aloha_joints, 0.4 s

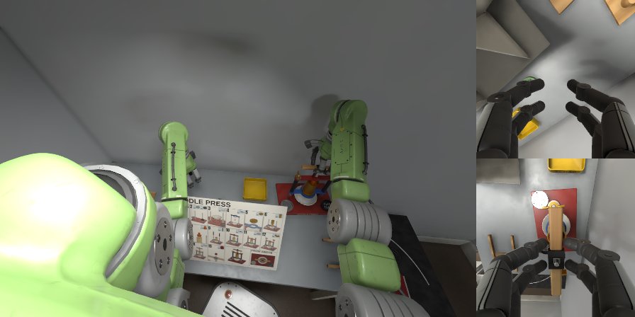R joints -16 40 33 37 124 143 114, 640 -39 275, 0 -1 -100, 90 44 0, 21, tips 18 -18 147, 18 19 147, -18 21 147, -18 -21 147. L joints 36 -29 84 57 58 -144 -89, 385 417 207, 0 -1 -100, 34 94 -1, 31, tips 19 23 147, 18 -24 147, -18 -23 147, -18 23 147. Torso joints 813. Base. Head 28 50. Camera 102 38 855, 56 30 -77, 47 -88 0
[0.630, -0.512, 1.460, 0.989, 1.004, -2.515, -1.549, 0.24, 0.019, 0.023, 0.147, 0.018, -0.024, 0.147, -0.018, -0.023, 0.147, -0.018, 0.023, 0.147, -0.277, 0.703, 0.570, 0.652, 2.159, 2.489, 1.989, 0.17, 0.018, -0.018, 0.147, 0.018, 0.019, 0.147, -0.018, 0.021, 0.147, -0.018, -0.021, 0.147, 0.813, 0.000, 0.000, 0.000, 0.488, 0.876]

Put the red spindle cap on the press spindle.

[0.863, -0.456, 1.425, 0.913, 0.914, -2.406, -1.338, 0.24, 0.019, 0.023, 0.147, 0.018, -0.024, 0.147, -0.018, -0.024, 0.147, -0.018, 0.023, 0.147, -0.217, 0.441, 0.960, 0.628, 1.956, 2.743, 1.790, 0.27, 0.018, -0.025, 0.147, 0.018, 0.025, 0.147, -0.018, 0.025, 0.147, -0.018, -0.025, 0.147, 0.813, 0.000, 0.000, 0.000, 0.486, 0.875]
